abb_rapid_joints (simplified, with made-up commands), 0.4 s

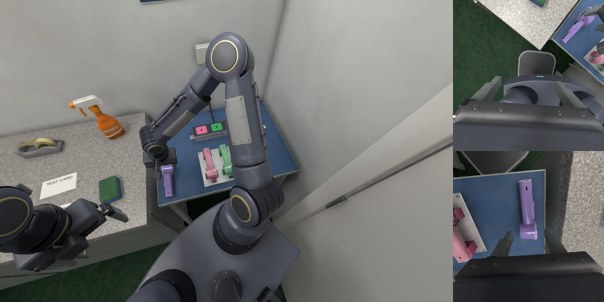R joints 9 41 32 116 -64 44 -82, 426 -96 98, 15 6 -99, 50 85 13, 64. L joints -35 -6 4 121 -15 78 45, 251 125 308, 0 0 -100, 2 -100 0, 110. Torso joints 537. Base. Head -45 58. Camera 21 -49 737, 38 -38 -85, -71 -71 0
T_ROB_R: MoveAbsJ [9.3,40.8,32.2,115.9,-63.5,44.0,-81.6], v10, fine, tool0;
T_ROB_R: g_MoveTo 64.2;
T_ROB_L: MoveAbsJ [-35.3,-6.1,3.8,121.4,-15.5,78.2,45.0], v10, fine, tool0;
T_ROB_L: g_MoveTo 110.0;
Set_torso [536.9];
Set_base [0.0,0.0,0.0];
Set_head [-45.0,57.7];

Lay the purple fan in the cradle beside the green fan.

T_ROB_R: MoveAbsJ [9.1,49.0,26.2,111.4,-71.0,40.0,-78.9], v150, fine, tool0;
T_ROB_L: MoveAbsJ [-35.3,-6.1,3.8,121.3,-15.5,78.2,45.0], v10, fine, tool0;
Set_base [0.1,0.0,0.0];
Set_head [-44.9,57.7];
